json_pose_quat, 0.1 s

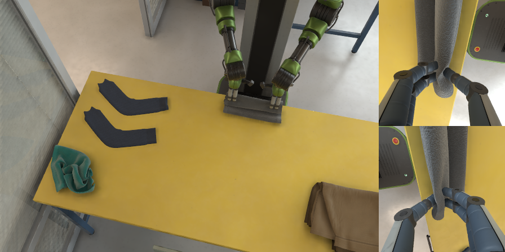R 368 -99 855, 22 0 -98, 98 0 22, 5, tips 0 -13 146, 12 8 147, -12 8 147. L 367 98 855, 21 0 -98, -98 1 -21, 6, tips 0 10 145, 12 -14 146, -12 -12 147. Base. Camera 1325 -36 2328, -45 -14 -88, -23 97 -3
{"right": {"position": [0.368, -0.099, 0.855], "rotation": [0.077, 0.702, 0.704, 0.078], "gripper": 0.005, "thumb": [0.000, -0.013, 0.146], "index": [0.012, 0.008, 0.147], "middle": [-0.012, 0.008, 0.147]}, "left": {"position": [0.367, 0.098, 0.855], "rotation": [0.074, -0.701, 0.706, -0.076], "gripper": 0.006, "thumb": [0.000, 0.010, 0.145], "index": [0.012, -0.014, 0.146], "middle": [-0.012, -0.012, 0.147]}, "base": [0.000, 0.000, 0.000]}

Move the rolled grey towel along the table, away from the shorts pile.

{"right": {"position": [0.385, -0.100, 0.855], "rotation": [0.018, 0.706, 0.708, 0.016], "gripper": 0.000, "thumb": [0.000, 0.004, 0.138], "index": [0.012, -0.006, 0.141], "middle": [-0.012, -0.005, 0.141]}, "left": {"position": [0.383, 0.098, 0.854], "rotation": [0.014, -0.705, 0.709, -0.016], "gripper": 0.000, "thumb": [0.000, -0.006, 0.137], "index": [0.012, -0.001, 0.141], "middle": [-0.012, 0.002, 0.141]}}
